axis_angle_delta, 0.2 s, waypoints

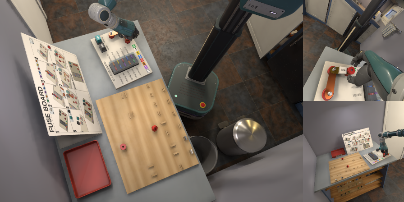R 186 -485 64, -2 2 -100, -41 91 3, 38, tips 15 20 124, 23 73 125, 6 73 125, -10 40 66, -22 39 60. Base. Camera 796 -244 1045, -32 -2 -95, -31 95 8

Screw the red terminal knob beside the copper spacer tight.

position: 0.0 0.0 0.0; rotation: -0.18 0.34 -0.93 0.2; gripper: 2.9; thumb: 0.0 0.6 0.0; index: 0.0 -0.5 0.0; middle: 0.0 -0.6 0.0; ring: 0.0 -0.1 0.0; little: 0.0 0.0 0.0
base: 0.0 0.0 0.0
